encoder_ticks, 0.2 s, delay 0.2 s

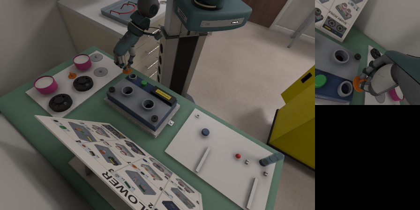R joints 72 30 140 -27 -1, 201 -389 127, -1 0 -100, 32 -95 0, 3, tips 15 37 124, 24 54 125, 6 54 125. Torso joints 738. Base. Camera 716 -421 563, -54 20 -81, 26 96 6
2868,2385,3641,1746,2038,3,15,37,124,24,54,125,6,54,125,738,0,0,2048

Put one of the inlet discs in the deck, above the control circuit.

2714,2399,3604,1769,2042,0,15,45,121,23,50,123,6,50,123,738,0,0,2048
